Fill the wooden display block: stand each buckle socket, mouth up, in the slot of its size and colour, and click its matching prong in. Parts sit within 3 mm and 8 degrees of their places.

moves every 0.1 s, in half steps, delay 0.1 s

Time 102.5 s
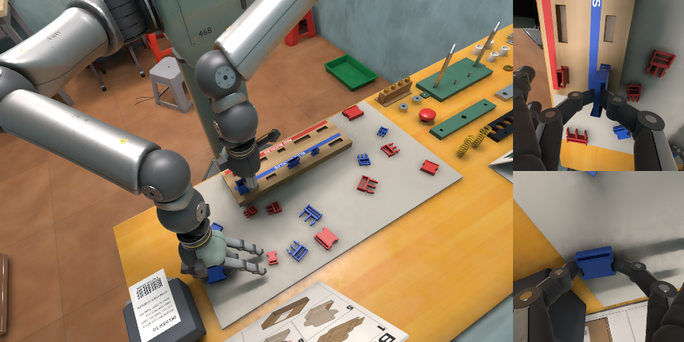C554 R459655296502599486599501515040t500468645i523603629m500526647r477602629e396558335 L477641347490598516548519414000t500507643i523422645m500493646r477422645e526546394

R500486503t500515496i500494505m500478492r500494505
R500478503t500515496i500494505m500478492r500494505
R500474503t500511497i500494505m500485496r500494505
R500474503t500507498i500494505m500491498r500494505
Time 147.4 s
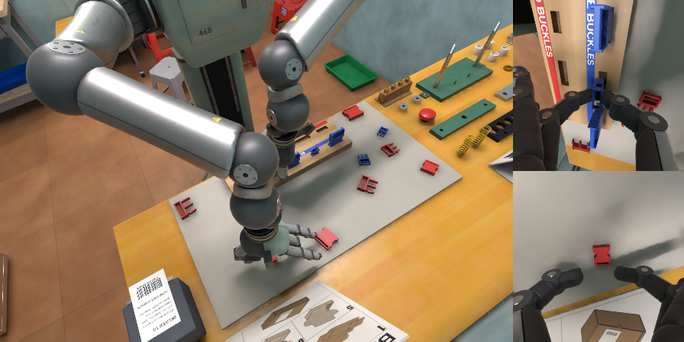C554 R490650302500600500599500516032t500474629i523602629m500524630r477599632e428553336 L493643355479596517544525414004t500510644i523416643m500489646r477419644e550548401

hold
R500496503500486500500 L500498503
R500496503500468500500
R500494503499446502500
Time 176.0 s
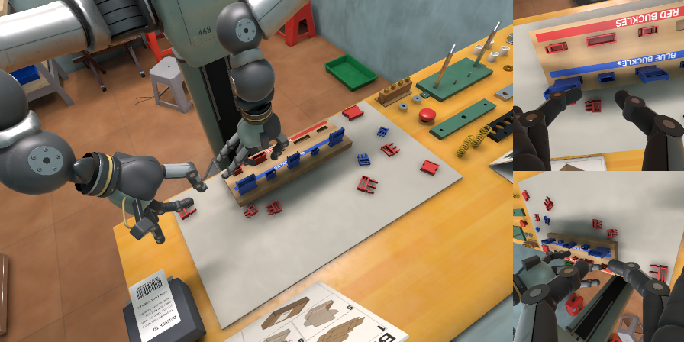C554 R459605317550582527428557461021t500480645i523601630m500519647r477601631e366549348 L489632354497600505593502536038t500528645i523398629m500473646r477403634e542537401

R502498504 L514510452497392495500e473514486
L512518453495394496500r500498498e475526483
L511524458495398496500e480538481
R502498504 L509528466497406497500
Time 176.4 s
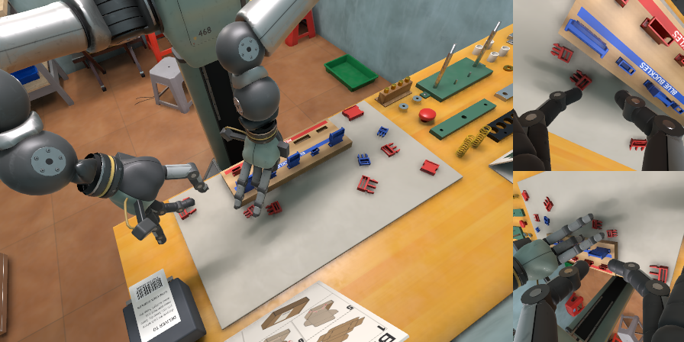C554 R459605317550582527428557461021t500480645i523601630m500519647r477601631e366549348 L492635343499600502538499593038t500529645i523398629m500473646r477399630e536540398

R502500504 L507532472497412497500r500498498
L505534481497432497500r500497497
L503534490496454499500
L503530497497476500500
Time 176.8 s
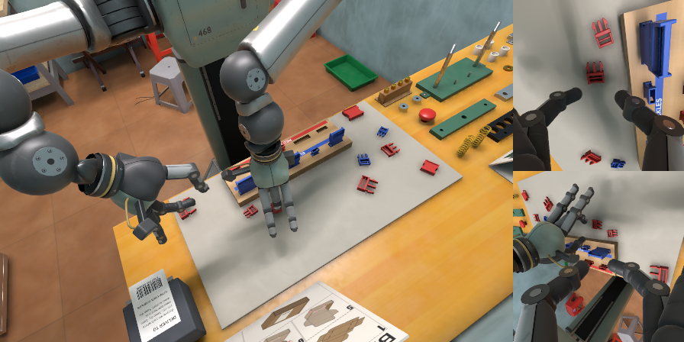C554 R459605317550582527428557461021t500480645i523601630m500519647r477601631e366549348 L493642336500600501475499597038t500529645i523398629m500473646r477399631e534550394

R502498504 L503524500
L500514503
hold
L500498503
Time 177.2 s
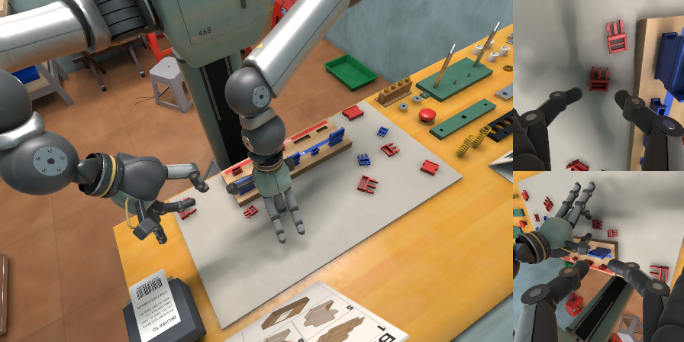C554 R459605317550582527428557461021t500480645i523601630m500519647r477601631e366549348 L494648335500600500465500594038t500529645i523398629m500473646r477399631e534555393

hold
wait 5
L502498504
hold
hold
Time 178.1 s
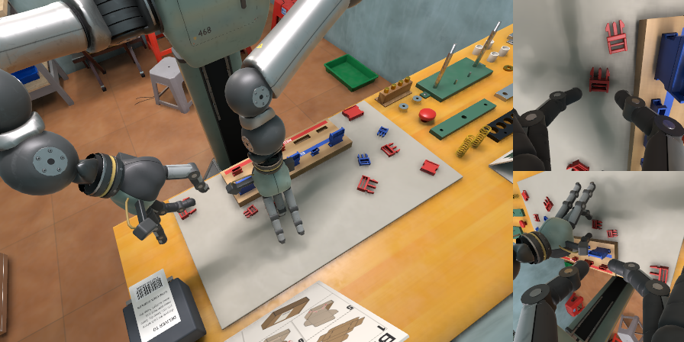C554 R459605317550582527428557461021t500480645i523601630m500519647r477601631e366549348 L494648335500600500465500594038t500529645i523398629m500473646r477399631e534555393

hold
L499510504498498499500
L499524507
L499528507500498500500
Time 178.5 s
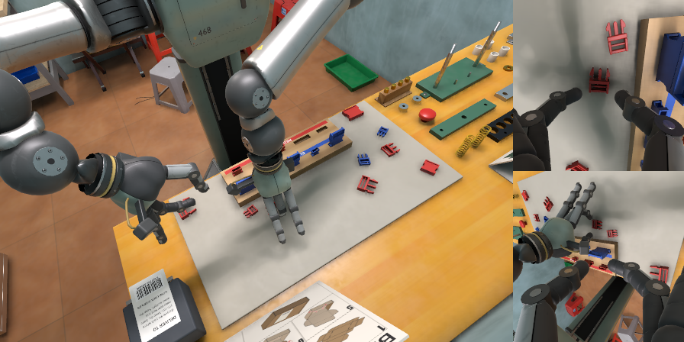C554 R459605317550582527428557461021t500480645i523601630m500519647r477601631e366549348 L494650335500600500464500593038t500529645i523398629m500473646r477399631e534555393

L500524503
L502518501
L500514503t500499500m500501500r500498498e494506498
Lt500496500m500504500
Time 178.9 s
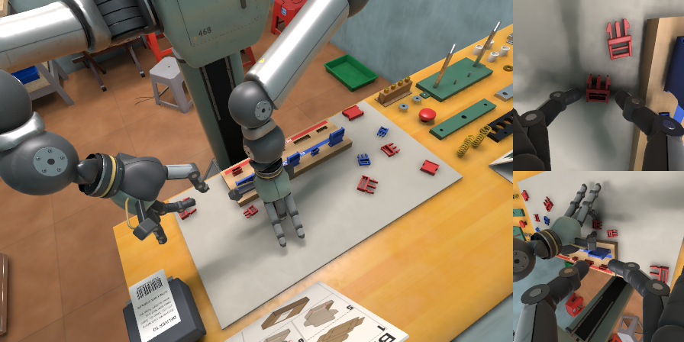C554 R459605317550582527428557461021t500480645i523601630m500519647r477601631e366549348 L494655335500600500464500593038t500529645i523398629m500473646r477399631e534559393

Lm500508500
Lt500496500m500504500
Lt500496500m500504500
Lt500496500m500504500
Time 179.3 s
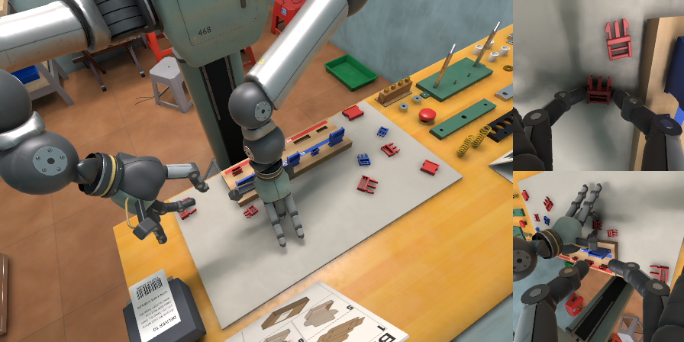C554 R459605317550582527428557461021t500480645i523601630m500519647r477601631e366549348 L494655336500600500464500593030t500526645i523398629m500478646r477400632e534558393

Lt500496500
L502498501t500495500
L502496501t500495500m500499500
L500490503t500496499i500501501m500507498r500498498
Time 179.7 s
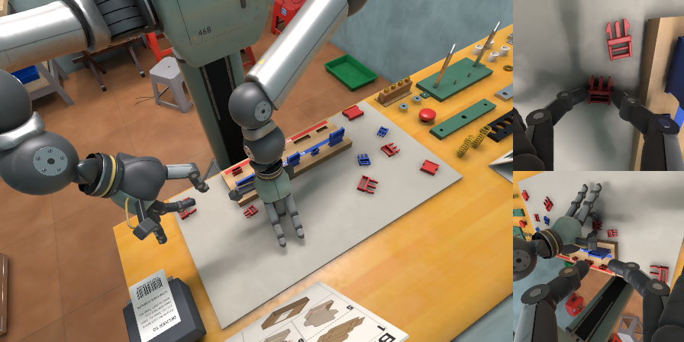C554 R459605317550582527428557461021t500480645i523601630m500519647r477601631e366549348 L494655335500600500464500593026t500524645i523398629m500480646r477400632e534558393

L502484504t500491497i500504504m500517494r500501501
L502478504t500487495i500506505m500525490r500504504
L503476505500504500500i500506505m500522491r500507505
L505472507500520500500t500485495i500506505m500522491r500507505
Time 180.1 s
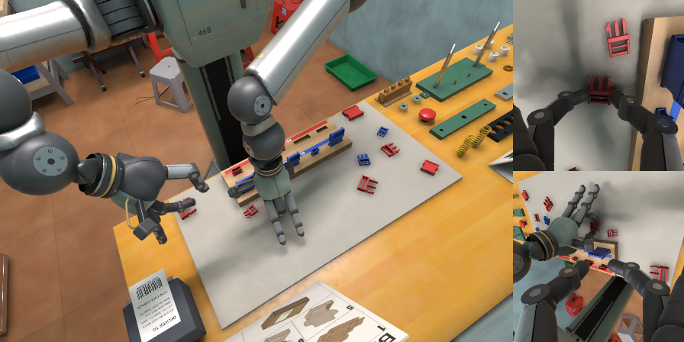C554 R459605317550582527428557461021t500480645i523601630m500519647r477601631e366549348 L494652335500600500464500593022t500522645i523402633m500482646r477403634e534557393

L509468508500540500500t500486495i500506505m500521492r500507505
L515464510497560503500t500487495i500507505r500507504
L520464514494574508500i500507505m500520492r500507504e545460524
L525464517489584514500i500504503r500506503e563458533
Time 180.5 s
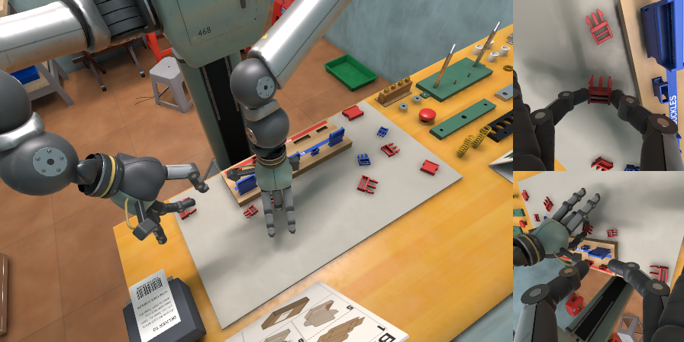C554 R459605317551582527428557461021t500480645i523601630m500519647r477601631e366549348 L496645337498600498498502600022t500522645i523409638m500482646r477412640e537551395

L529464518483588517500t500488496i500504503m500519493r500506503e577464542
L533464519478592518500i500502501r500506503e586468552
R503496505 L535466523472592519500i500501500r500506503e589476559
R514484511 L537468525465592518500e589482568
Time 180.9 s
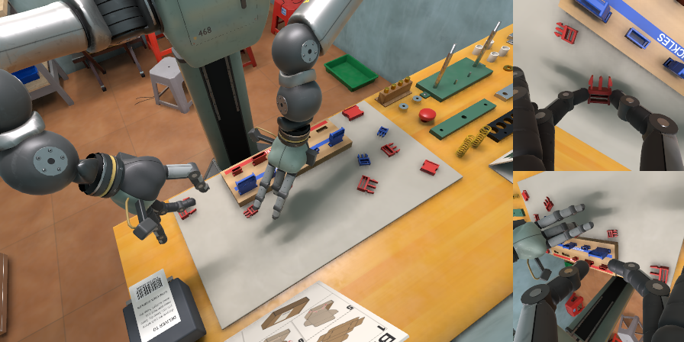C554 R460605317550582527428557461021t500480645i523601630m500519647r477601631e366549348 L502637340482598489559519578022t500522645i523414642m500482646r477419644e554542404

R532470521t500502500m500498500r500502498 L538470523459592516500t500489497m500518493r500503501e588494572
R563478536t500503499i500501499m500495499r500501499 L539470524453592513500i500495497e585502577
R590498550t500501500m500499500r500502498 L542474524447590511500e578508579
R604516559t500501500r500503497 L541476523441584509500e569514580
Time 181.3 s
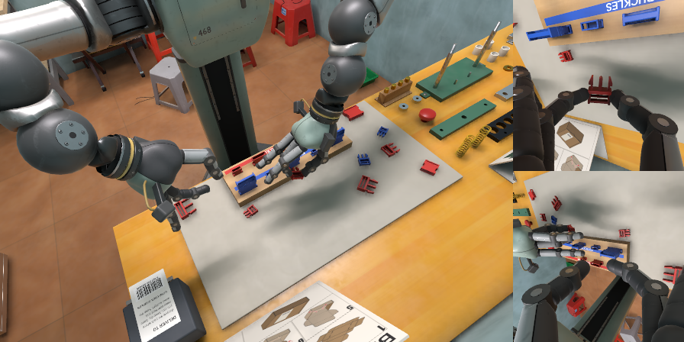C554 R469602322550582527428557461017t500481645i523601630m500516646r477600631e369547347 L510631344461589478589543514023t500522645i523415643m500482646r477423645e573540420

R609524563501500498500i500502498m500501500 L538480523438580506500e560520575
R612530565 L536482522435574504500t500490497m500517494e551524570
R612534562 L535484521433568503500m500516494e544524564
R603540558 L533486519436560499500e537532556
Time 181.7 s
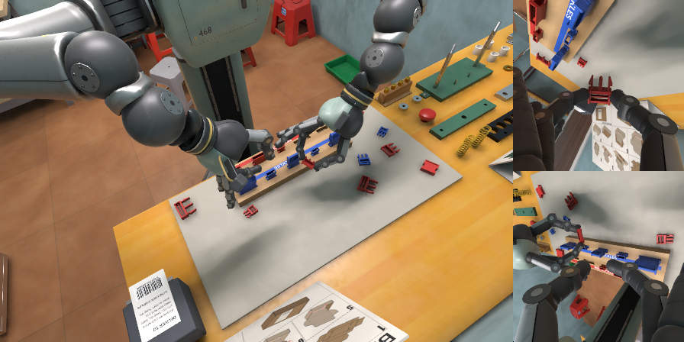C554 R493608335550582528428557461018t500481645i523601631m500517646r477600631e382548341 L518627348441574467575535444023t500522645i523411640m500482646r477423645e587543438

R591542553 L527492517438552496500t500491497e533546548
R573544544 L512502510449540500500
R553540530 L500508503463526501500
R526524516 L496506499482512500500
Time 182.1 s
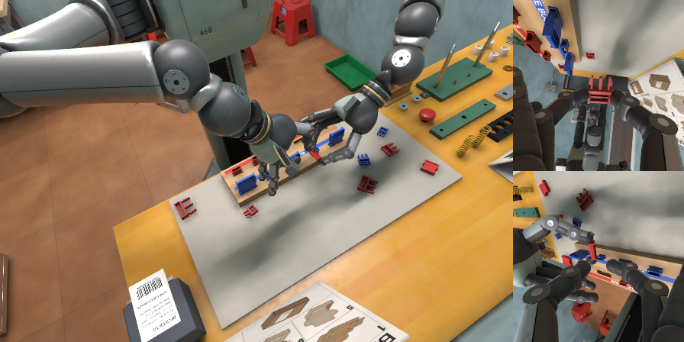C554 R511617345550582528428557461017t500481645i523601631m500517646r477600631e399551336 L523626351429559462550504414023t500522645i523411640m500482646r477423645e594551448

hold
L496498502499500502500
R496498502
hold
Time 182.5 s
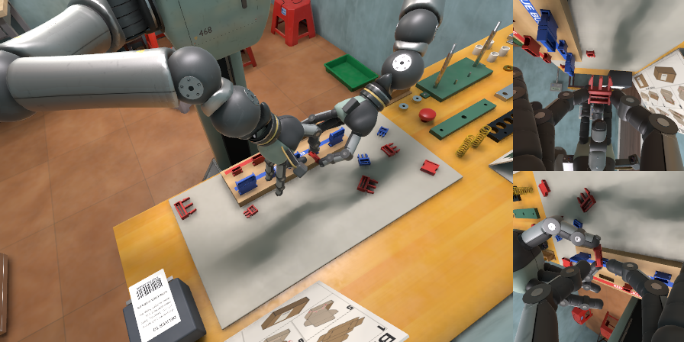C554 R513619346550582527428557461017t500481645i523601631m500517646r477600631e402553335 L522626351428557461548500412023t500522645i523411640m500482646r477423645e594553449

hold
hold
R497498500 L497500500
R496498499 L496500499
hold
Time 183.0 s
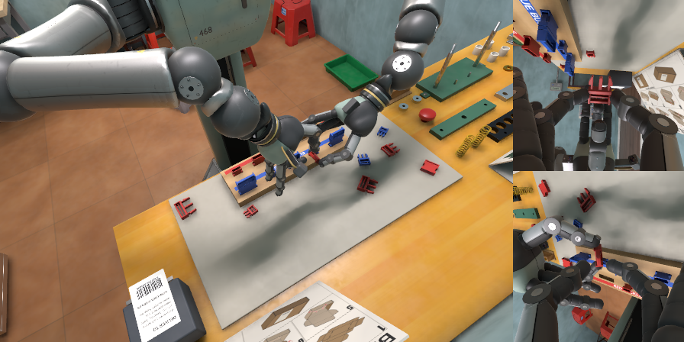C554 R513619346550582527428557461017t500481645i523601631m500517646r477600631e402553335 L522627350428557461548500412023t500522645i523411640m500482646r477423645e594553449

hold
hold
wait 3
R508510506497498503500
R517520511494498508500
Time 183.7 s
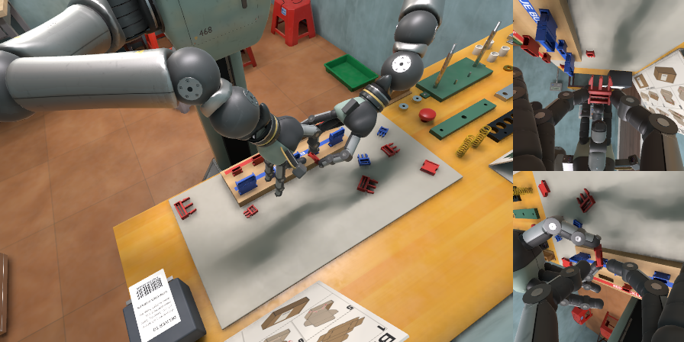C554 R513619346550582527428557460017t500481645i523601631m500517646r477600631e401553335 L522627350428557461548500412023t500522645i523411640m500482646r477423645e594553448

R517522511
R511516509
R505512507
R502506504t500502500i500502498m500499500r500502498
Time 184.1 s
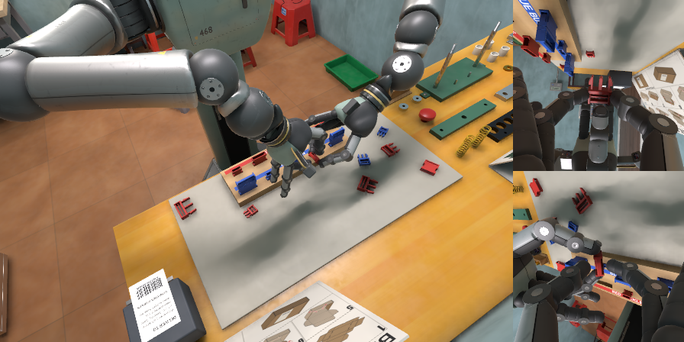C554 R517624348547585526426553459017t500481645i523601631m500517646r477600631e407553335 L522627350428557461548500412023t500522645i523411640m500482646r477423645e594553448

R500502503t500505500m500496500
R500502503
Rt500505500m500496500
Rt500505500m500496500
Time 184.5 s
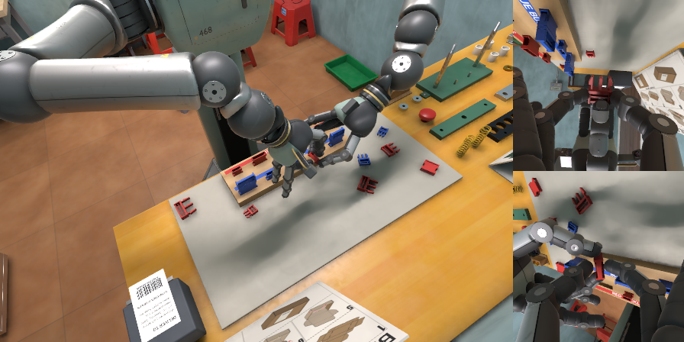C554 R517625348547585525426553459011t500485645i523600631m500514646r477600632e408554335 L522627350428557461548500412023t500522645i523411640m500482646r477423645e594553448

Rt500505500m500496500
Rt500505500m500496500
Rt500505500m500496500
Rt500505498i500502498m500492497 Lt500493498m500512496
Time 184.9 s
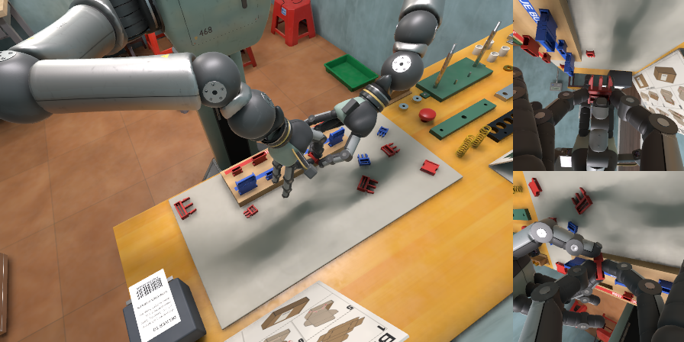C554 R517625348547585525426553459003t500490645i523600631m500511647r477600632e408554335 L522627350428557461548500412023t500522645i523411640m500482646r477423645e594553448

R499496502t500516491i500499500m500475486r500500499 L499496502t500498499m500504499
Rt500526483i500497503m500461472r500497502 L499494502t500501500m500499500
R496498499t500529480i500495504m500458467r500495504 L505492507
R491500498i500495504r500495504 L514490511t500501500m500499500
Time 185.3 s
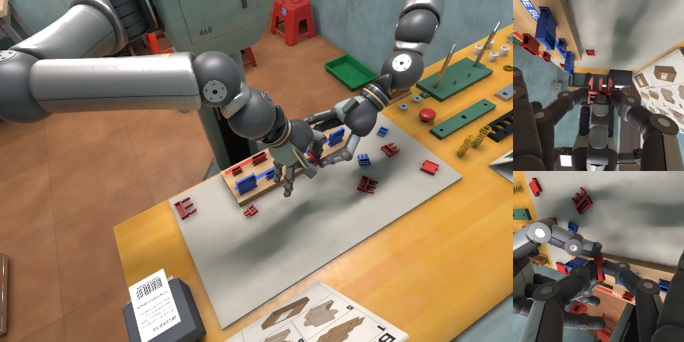C554 R517625348547585526426553458000t500493644i523597634m500508645r477595635e408554335 L522626350428557461548500412026t500524645i523411640m500481647r477423645e594553448

R474500500500502503500t500527482i500494504r500497502 L525482523t500501500
R458500502505510507500t500526483i500495504r500497502 L535476536501500498500t500504500i500494496m500495500r500490495
R441496506515532520500i500496503m500458468 L540478558508496496500t500507500m500491500r500483491e518502566
R430496513522552536500i500495503m500459469r500497502 L539486578515492494500t500501500i500489491m500498500r500485492e515500574
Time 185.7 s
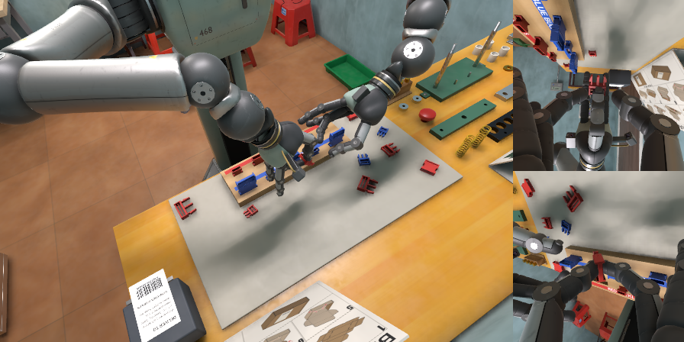C554 R511625348545586525422552465000t500494643i523591639m500507645r477590639e404554335 L529622356428558461548500412029t500526645i523409639m500479647r477418643e596552455

R425494519523566547500i500498502r500497502e496474505 L537500594531482487500t500502500i500492493m500497500r500487491e507484570
R421496524522574552500e505470507 L530512602546472478500t500504500i500493494m500496500r500490492e501482555
R416500527517580555500i500498501e512468507 L524524607558460470500t500508500i500494495m500491500r500491493e499480533
R414506530511584556500e520450511 L518534610562450465500t500511500i500494495m500489500e491466511
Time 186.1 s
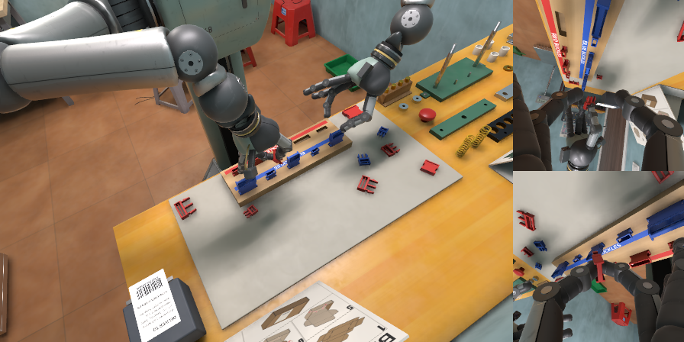C554 R494625352526594522404522518000t500494643i523588641m500507645r477587641e401549336 L536624377442575467563516424038t500529645i523404635m500473647r477402633e598550471

R418510531505584553500e520436516 L512542605560444461500t500510500i500494495m500490500
R419518530501582550500i500498501e526440519 L509548600555442457500
R429528527497576542500e526456516 L506554590547442455500i500496496
R441536522495564535500i500498501e522474508 L503556575537446458500i500498498
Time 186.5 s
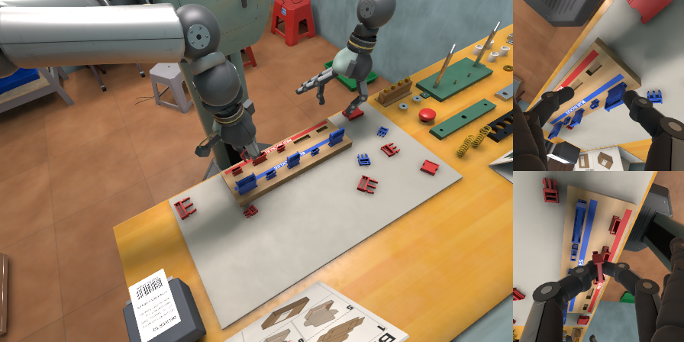C554 R476628358500599516431489572000t500494643i523585642m500507645r477587641e404538339 L540634399476596487592518465059t500539645i523399631m500463647r477397629e596542470

R460542514496538520500e517502498 L501556552524460468500
R477542509499514507500i500498501 L499552533513474477500i500497497
R491526505 L499532517507488488500
L499510507504496495500
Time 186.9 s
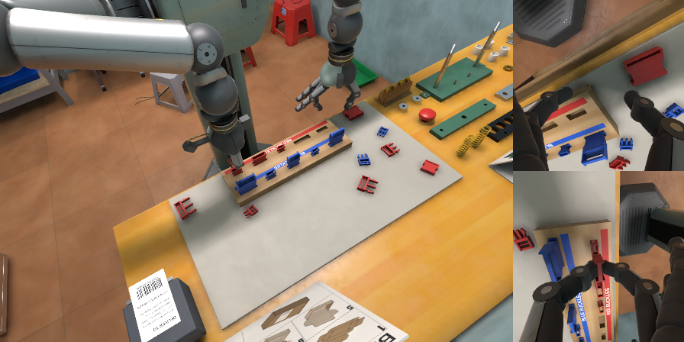C554 R468637360492599515452483586000t500494643i523583643m500507645r477587641e406537339 L540646409499600499600501493060t500540645i523400631m500462647r477398629e591538453

R499498504t500526484i500498501 L497498503
hold
hold
hold
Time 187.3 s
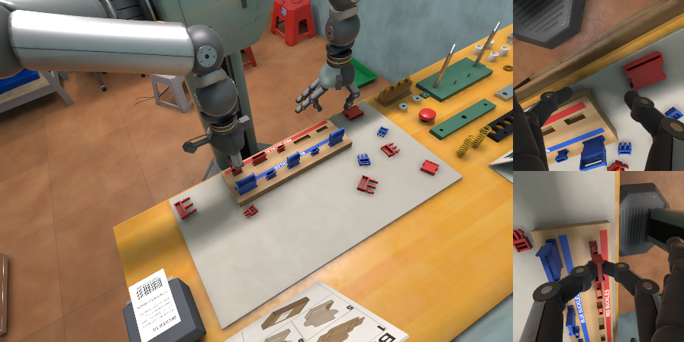C554 R468637360492599514452483586000t500494643i523581644m500507645r477587641e406538339 L540646410500600500600500493060t500540645i523400631m500462647r477398629e590538450

R499502502 L500512500
R499506504 L498526499e509532489
R499510504 L498532499e513548487
R499512502 L499530502e509538489
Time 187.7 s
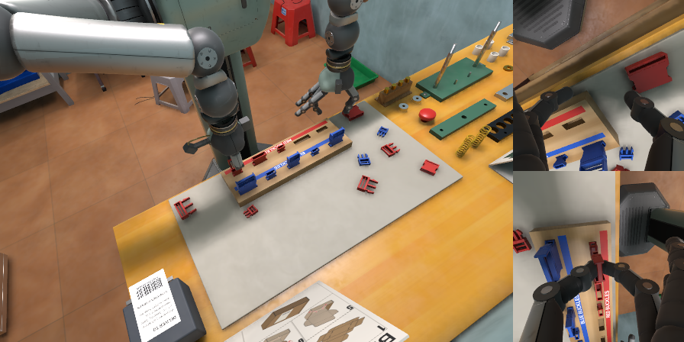C554 R468638361492599515452483586000t500494643i523581644m500507645r477587641e406538339 L540650409500600500600500493060t500540645i523400631m500462647r477398629e591541449

R499512502 L499522502
R499512502 L497516503
R499508502
L505514504
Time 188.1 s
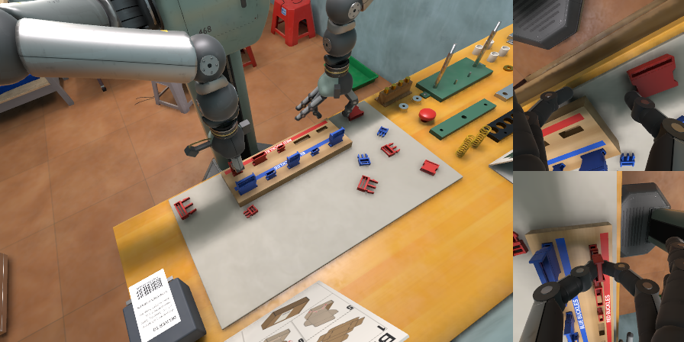C554 R468641361492599514452483586000t500494643i523581644m500507645r477587641e407540338 L540653409502600500600498494061t500541644i523400631m500462647r477398629e592546446

L512514507t500499501
L518512512
R502498501 L523512516
L525514520t500505502
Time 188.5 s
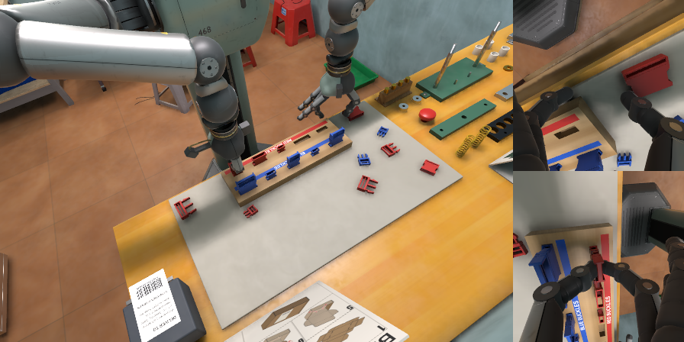C554 R468641361492599515452483586000t500494643i523581644m500507645r477587641e407540338 L543653410502600499600498493055t500535644i523400631m500462647r477398629e592546448

L525514520501500506500t500508502
L523512519t500511502
L516506515t500513503
L506496508t500514503
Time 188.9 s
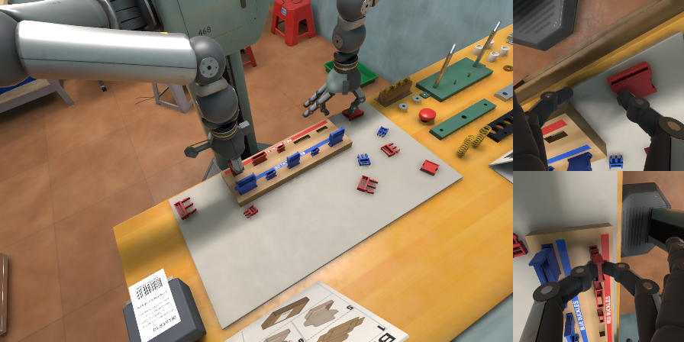C554 R468641361492599515452483586000t500494643i523581644m500507645r477587641e407540338 L547653412502600499600498493053t500533644i523400631m500462647r477398629e595547455

L502484504t500513502
L500472503t500509501
L499466504t500499499
L500468503t500495499e496478512
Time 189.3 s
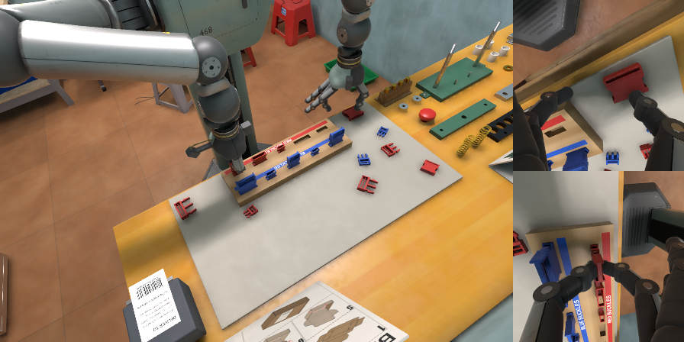C554 R468641361492599515452483586000t500494643i523581644m500507645r477587641e407540338 L548649413500600500600500493067t500546646i523400631m500462647r477398629e595546459

L499482502t500494499e494486501
Lt500496499
hold
hold
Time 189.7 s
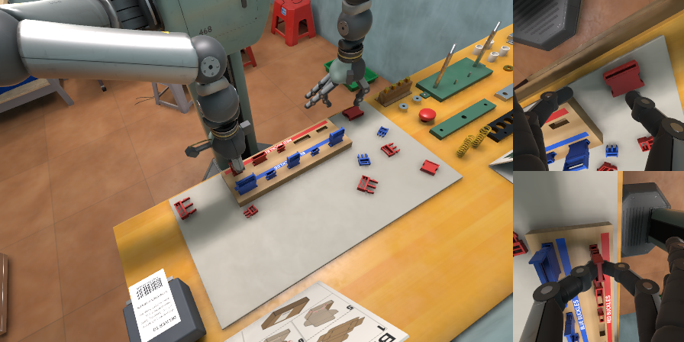C554 R468641361492599515452483586000t500494643i523581644m500507645r477587641e407540338 L548646413500600500600500493061t500541645i523400631m500462647r477398629e595543460

L485484496
L470474489
L464494484
L466520485
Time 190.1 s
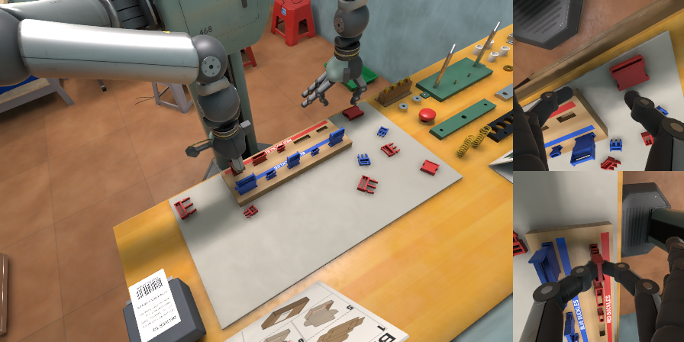C554 R468641361492599514452483586000t500494643i523581644m500507645r477587641e407540338 L544643411500600499600500493060t500540645i523400631m500462647r477398629e594541458

L479522491
hold
hold
hold
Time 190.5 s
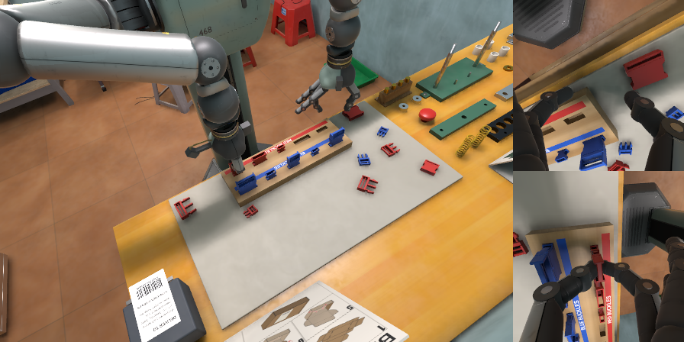C554 R468641361492599515452483586000t500494643i523581644m500507645r477587641e407540338 L541646409500600500600500493060t500540645i523400631m500462647r477398629e592542450

hold
hold
L499512502
L499524502
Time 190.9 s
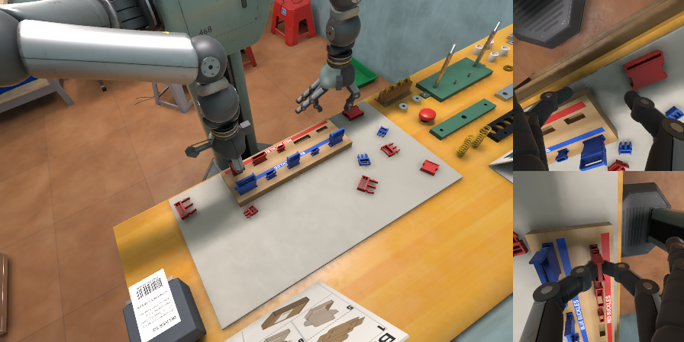C554 R468641361492599515452483586000t500494643i523581644m500507645r477587641e407540338 L541646409500600500600500493060t500540645i523400631m500462647r477398629e592542451

L499530502
L499528502
L499522502501500498500e497508485
L499514502
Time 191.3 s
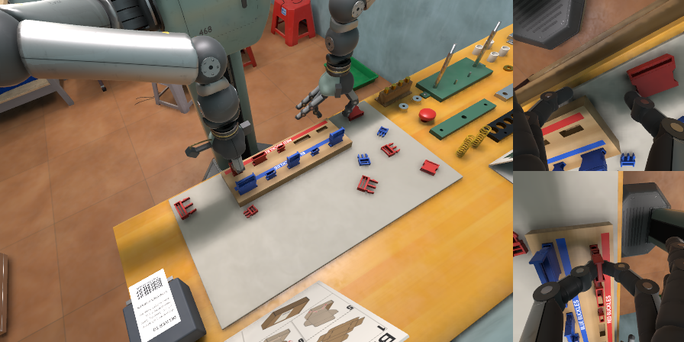C554 R468641361492599515452483586000t500494643i523581644m500507645r477587641e407540338 L541652409500600500600500493060t500540645i523400631m500462647r477398629e593546448

L499514504
L503514505
L511512509t500500501
L518512512
